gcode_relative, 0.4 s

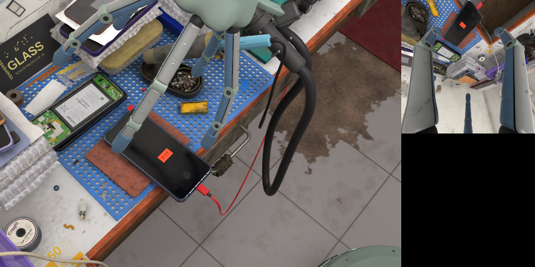R 551 232 192, 23 44 -87, 10 88 47, 182, tips 0 -100 192, 95 -31 192, 59 81 192, -59 81 192, -95 -31 192. Camera 301 457 683, 28 -40 -87, -74 -67 6

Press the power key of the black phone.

M2
